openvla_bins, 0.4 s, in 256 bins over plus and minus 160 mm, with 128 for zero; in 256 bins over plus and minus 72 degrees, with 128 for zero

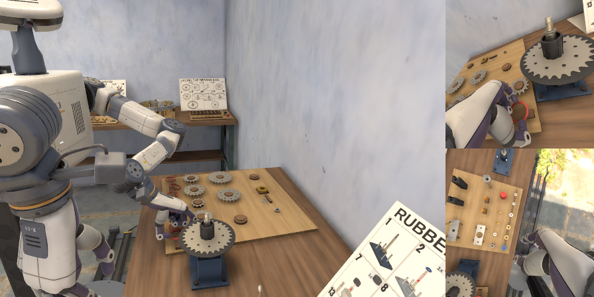R -165 160 376, 20 43 88, -18 90 -40, 30, tips 23 57 117, 21 102 126, 4 103 125, -12 104 121, -28 102 103. L -125 243 729, 10 98 18, -88 17 -45, 23, tips 16 -21 106, 17 -73 107, 6 -44 66, -10 -41 59, -22 -40 54. Base. Camera 526, 0 -93 -36

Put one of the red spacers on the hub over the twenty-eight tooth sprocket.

128 128 128 128 128 128 80 128 128 128 128 128 128 128 128 128 128 128 128 128 128 128 125 119 127 128 134 130 20 128 128 128 128 128 128 128 128 128 128 128 128 128 128 128 128 128 128
